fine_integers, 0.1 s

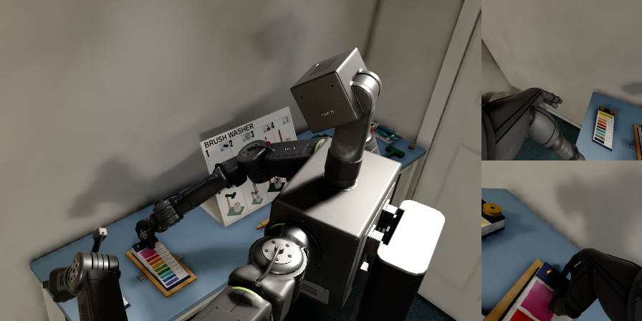R 609 -79 35, -2 7 -100, 95 -31 -4, 13, tips 14 21 91, 14 56 92, 5 38 53, -9 36 47, -18 35 43. L 461 303 331, 17 -56 -81, -84 -51 18, 81, tips 12 11 103, 20 -89 104, 5 -90 106, -8 -34 55, -18 -33 50. Base. Camera -125 761 1157, 37 -72 -58, -86 -51 8
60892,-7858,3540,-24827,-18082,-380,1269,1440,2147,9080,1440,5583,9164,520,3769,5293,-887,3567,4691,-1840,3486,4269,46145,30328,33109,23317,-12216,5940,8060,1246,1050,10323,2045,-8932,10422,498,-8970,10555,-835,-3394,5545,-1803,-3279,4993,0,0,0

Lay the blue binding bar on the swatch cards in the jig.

60881,-7867,3539,-24841,-18066,-382,0,1441,2446,8934,1546,5095,8990,521,3771,5285,-905,3587,4662,-1807,3484,4268,46130,30313,33118,23324,-12220,5939,8060,1240,974,10280,2039,-8942,10454,493,-8987,10552,-838,-3408,5549,-1780,-3279,4995,-4,-15,-1
